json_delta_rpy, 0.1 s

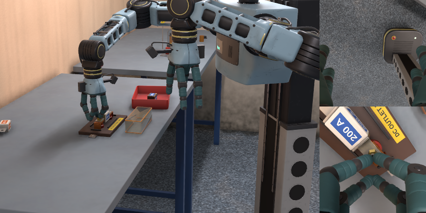R 521 -140 906, 0 0 -100, -40 92 0, 0, tips 16 -7 128, 19 8 128, -19 4 130, -19 -5 130. L 361 360 1106, 0 0 -100, 0 -100 0, 112, tips 19 66 131, 19 -66 131, -19 -66 131, -19 66 131. Base. Camera 713 1545 1466, -23 -93 -30, -97 24 0

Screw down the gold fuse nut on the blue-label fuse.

{"right": {"position": {"x": -0.5, "y": 0.1, "z": 1.1}, "grip": 0.14, "thumb": {"thumb_x": -0.5, "thumb_y": -8.0, "thumb_z": 1.0}, "index": {"index_x": 0.0, "index_y": 9.0, "index_z": 2.0}, "middle": {"middle_x": 0.0, "middle_y": 10.2, "middle_z": 2.0}, "ring": {"ring_x": 0.0, "ring_y": -10.3, "ring_z": 2.0}}}
